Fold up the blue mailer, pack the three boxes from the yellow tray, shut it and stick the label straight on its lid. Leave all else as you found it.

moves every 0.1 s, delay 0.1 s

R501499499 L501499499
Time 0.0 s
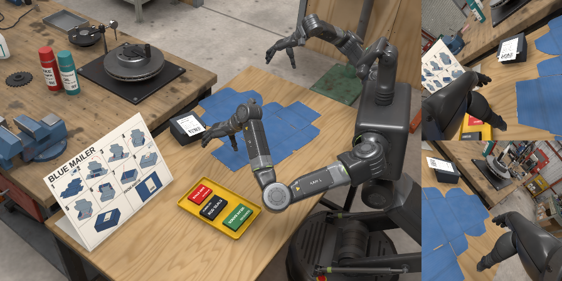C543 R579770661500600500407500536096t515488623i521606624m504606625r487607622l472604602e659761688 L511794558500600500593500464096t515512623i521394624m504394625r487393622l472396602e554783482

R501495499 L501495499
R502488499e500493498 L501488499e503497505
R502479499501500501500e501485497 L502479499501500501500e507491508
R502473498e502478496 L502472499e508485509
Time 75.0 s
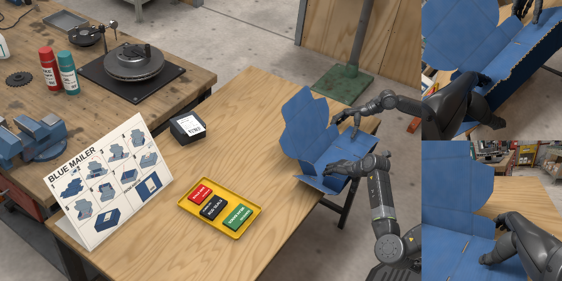C543 R643816602457576452425500566078t515502625i521594626m504595626r487595621l472596607e757792587 L627822536497600503561505421096t515507623i521394624m504394625r487393622l472396602e640795438

R509485466500509500500t501513501i500493501m500496500
R503486464500509500500t501513501
R496490464500509500500t500491499i501503499m500501500r500503500l500503499 Lt501500500m500516502
R488495465500510500500i501507498m500503500 Lm500515502
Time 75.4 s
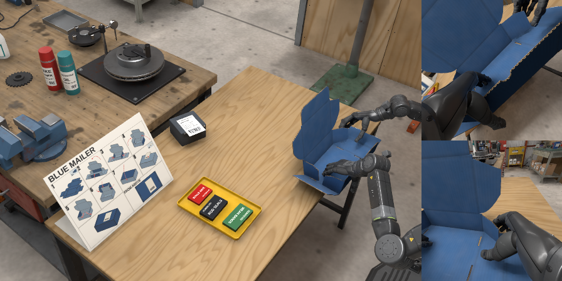C543 R646811589452577457434500575061t516514626i520589627m504591626r487591621l473592608e761796583 L627822536497600503561505421096t515507623i521394624m504396625r487393622l472396602e640795438

R482499466500511500500i501507498 Lm500514502
R478504470500512500500t500495499 Lm500513503
R474509474500512500500i502500500
R472514481500511499500i502499501
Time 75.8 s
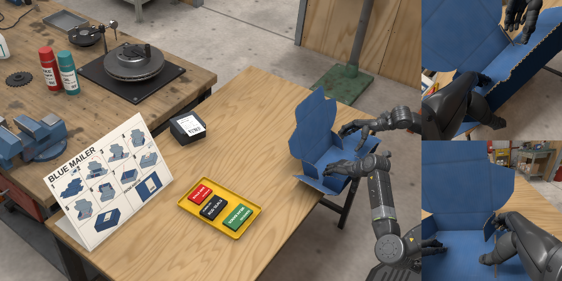C543 R640810576445576466447500585081t515500625i520597624m504594626r487595621l472596607e753804572 L627822536497600503561505421096t516507623i521394624m504396625r487393622l472396602e640795438

R473516488500508499500i501498501 Lm500512502
R483511495
Ri500498501 Lm499512502
R499500501 Lt499499500m499511502
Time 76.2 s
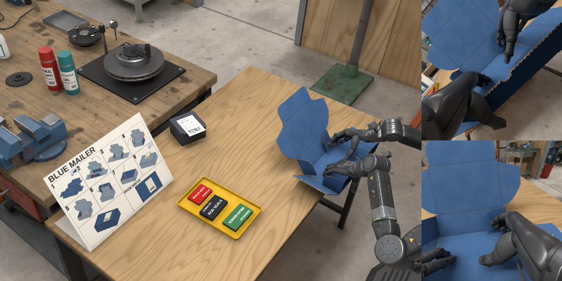C543 R630815571442577472457500590081t515499625i522596625m504594626r487595621l472596607e743807562 L627822536497600504561505421096t516508623i521394624m505396626r487393622l472396602e640795438

Ri500499500
R499500500 Lm500510502
Ri499499500
Ri499500500 Lm500509502
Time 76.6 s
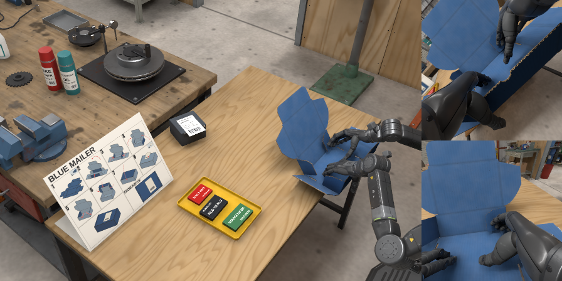C543 R630816571442577472457500590080t515499625i522594626m504594626r487595621l472596607e743807562 L627822536497600504561505421096t515507623i521394624m504396626r487393622l472396602e640795438

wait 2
Lm499508501
hold
Ri500501499
Lt500500501
Lm499508502
Lt501500500
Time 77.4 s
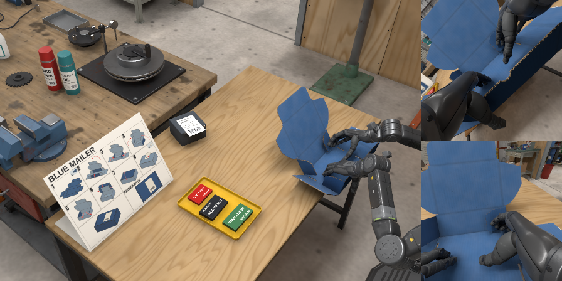C543 R630816571442577472457500590080t515499625i521594625m504594626r487595621l472596607e743807562 L627822536497600503561504421096t515507624i521394624m504395625r487393622l472396602e640795438

hold
Lm500507502
R502498502
R515492510500496500500i500501501
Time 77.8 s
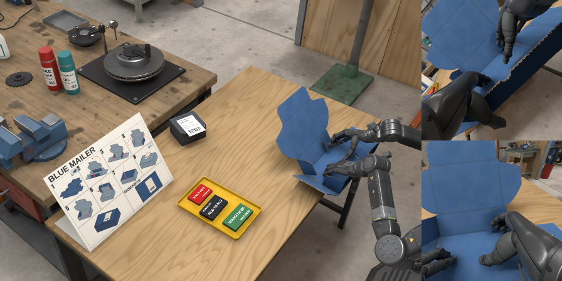C543 R630815571442577472457500590080t515499625i521594625m504594626r487595621l472596607e743807562 L627822535497600503561504421096t516507623i521394624m504395625r487393622l472396602e640795438

R529485520500491500500
R535486528500489500500e537487537
R533491531500489500500
R530495531500489500500 Lt499500500m499506502
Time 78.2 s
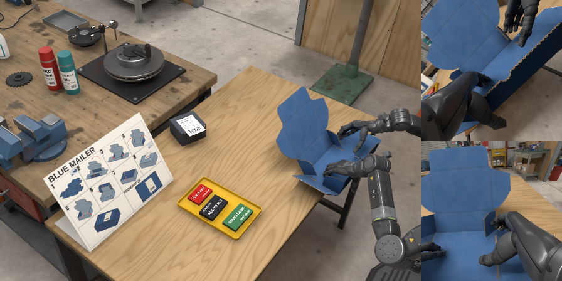C543 R642811579446577466447500585080t515499625i521595626m504594626r487595621l472596607e753804571 L627822535497600503561504421096t516507623i521394624m504394625r487393622l472396602e640795438

R528497528499489500500i500499500
R527499521498490501500
R527502513496491503500 Lm500506502
R533505504494489505500 Lm500506503
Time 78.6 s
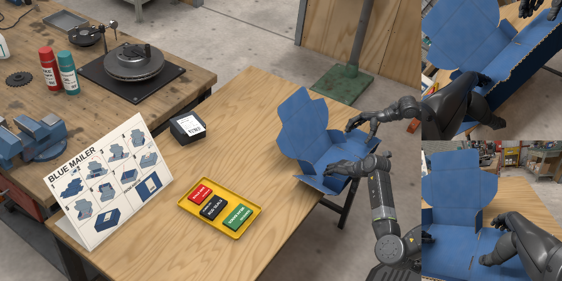C543 R654810589450575457435500576080t515499625i521594626m504594626r487595621l472596607e768797582 L627822536497600503561504421096t515508623i521394624m504394625r487393622l472396602e640795438

R539507499492487506500
R543507497491486507500
R543508496491486507500 Lm500505502
R541507493492488506500
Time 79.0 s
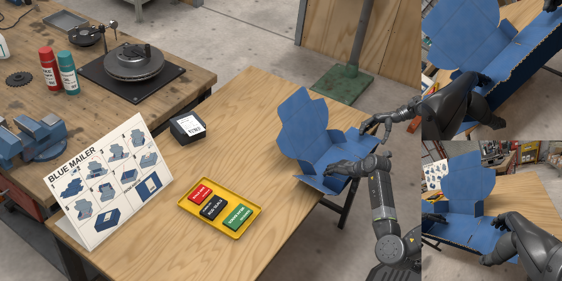C543 R671812588453565440422501562080t515499625i521594626m504594626r487595621l472596607e787789586 L627822535497600503561505421096t515508623i521394624m504394626r487393622l472396602e640795438

R538506487494491505500
R534505479496494503500
R528504474
R518502475 Lm500505501
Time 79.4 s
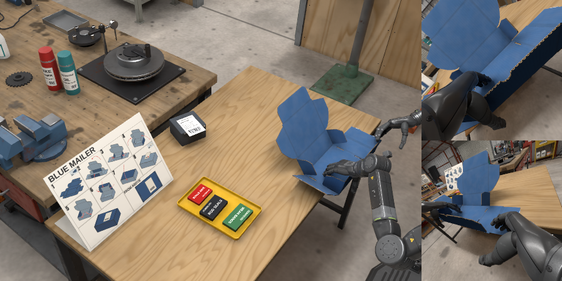C543 R688814581457558431415500553080t515499625i521594626m504594626r487595621l472596607e802783583 L627822535497600503561505421096t515508623i521394624m504394626r487393622l472396602e640795438

R507501479499499500500
R495501481 Lt501499500
R488501482
R489500488
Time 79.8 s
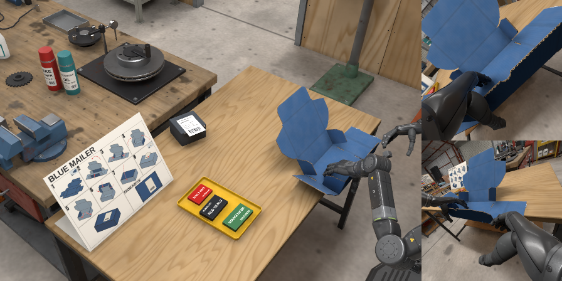C543 R690815572457557430415500552080t515499625i521594626m504594626r487595621l472596607e808781580 L628822535497600503561504421096t516507623i521394624m504394625r487393622l472396602e640795438

hold
Lm500505502
hold
Lt500500501
hold
Lt499500500
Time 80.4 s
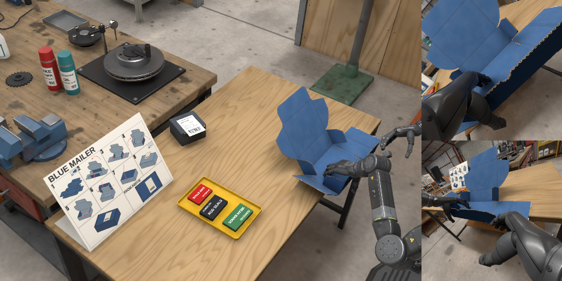C543 R688815570457557430415500552080t515499625i521594626m504594626r487595621l472596607e806782580 L628822535497600503561504421096t516507623i521394624m504394625r487393622l472396602e640795438

R498501501
hold
hold
R498500500 Lm501505502
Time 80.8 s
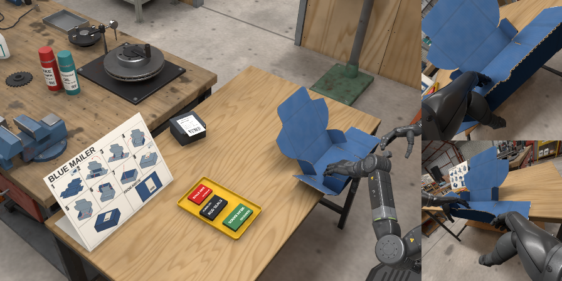C543 R688815570457557430415500552080t515499625i521594626m504594626r487595621l472596607e806782580 L627822535497600503561504421096t515507623i521394624m504394625r487393622l472396602e640795438

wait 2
R491500496501501500500
R484499494501502499500
R479498498502504498500
R477497506503506497500 Lt501499500
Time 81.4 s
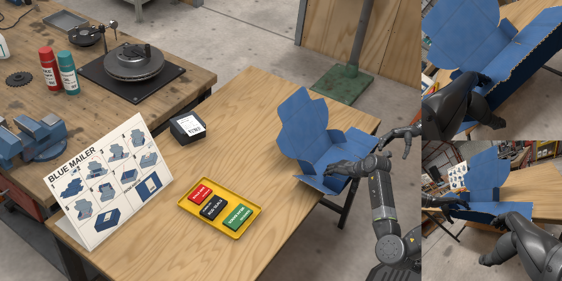C543 R684815569456558432416500554080t515499625i521594626m504594626r487595621l472596607e804784580 L627822535497600503561504421096t515507623i521394624m504393625r487393622l472396602e640795438

R472496508506509496500
R468495506508512494500
R464494499509514493500
R463496493509514492500
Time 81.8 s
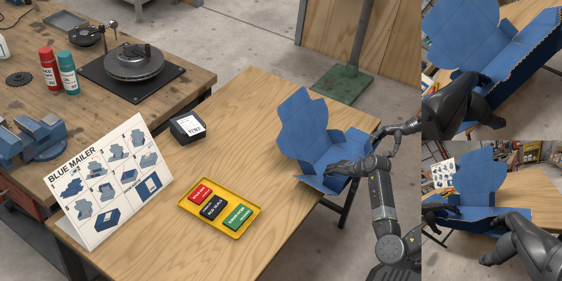C543 R673814572452567443424501565079t515499625i521592626m504594626r487595621l472596607e794792579 L627822535497600503561504421096t516507623i521394624m504393625r487393622l472396602e640795438

R464498485508513493500i500503499 Lt499503500
R468500478506511494500 Lt499504500
R475503472504508497500i501503499 Lt499504500m500505502
R483506469502506499500
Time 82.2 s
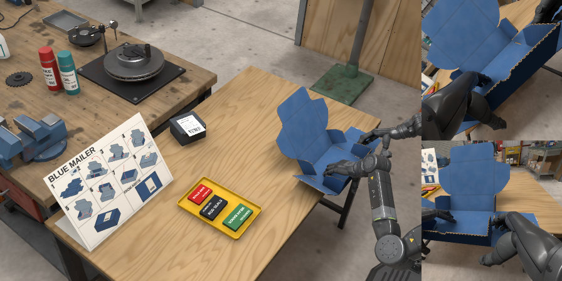C543 R659813566450576459437500578080t515499625i520594625m504594626r487595621l472596607e774806569 L627822535497600503561504421096t515510623i521394624m504394625r487393622l472396602e640795438

R493509467500505499500 Lt500502499
R499509469
R501507480500501500500i500498501
Lt499501500
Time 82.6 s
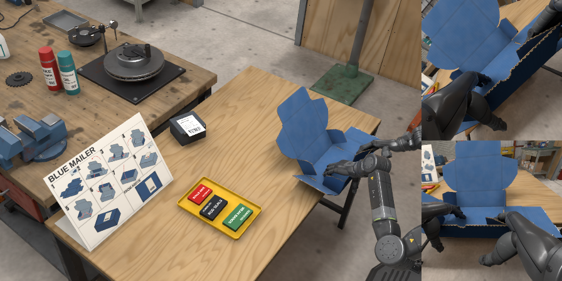C543 R656817553448577463442500581081t515499625i521597625m504595625r487595621l472596607e768812557 L627822535497600503561504421096t516513622i521394624m504393625r487393622l472396602e640795438

Lt499499500
Lm499506501
Ri500498500 Lt500497500
Lt501497501
Lt501497501
